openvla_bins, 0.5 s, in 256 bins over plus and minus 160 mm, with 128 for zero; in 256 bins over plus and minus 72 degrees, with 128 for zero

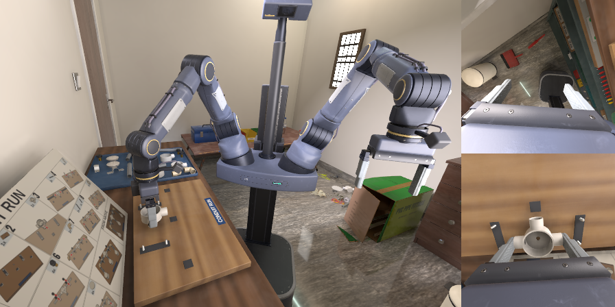R -244 183 641, -4 93 37, 40 35 -84, 93. L 379 79 506, -4 93 36, -98 -12 19, 110. Base. Camera 478, 4 -93 -36

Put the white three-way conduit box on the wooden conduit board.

127 130 129 128 128 128 194 128 128 128 128 128 128 255 128 128 128
